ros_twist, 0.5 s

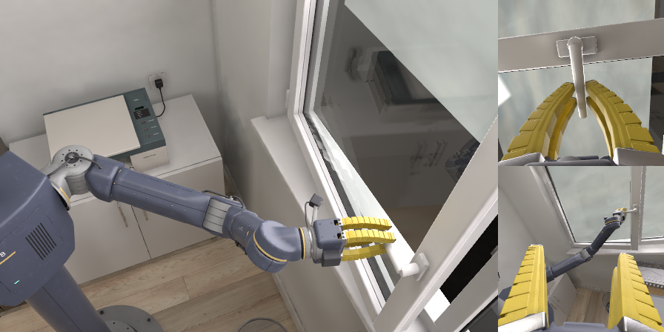R 425 -129 1577, 17 98 -7, 90 -18 -40, 110. L 859 407 1468, 77 64 0, 0 0 -100, 14. Camera 892 -130 2269, -36 51 -78, 82 57 0

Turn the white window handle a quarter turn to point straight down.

right_twist: {linear: {x: 0.000, y: 0.000, z: 0.000}, angular: {x: 0.00, y: 0.00, z: 0.00}}
right_gripper: {position: 0.110}
left_twist: {linear: {x: 0.085, y: 0.095, z: -0.002}, angular: {x: 0.00, y: 0.01, z: 0.18}}
left_gripper: {position: 0.001}
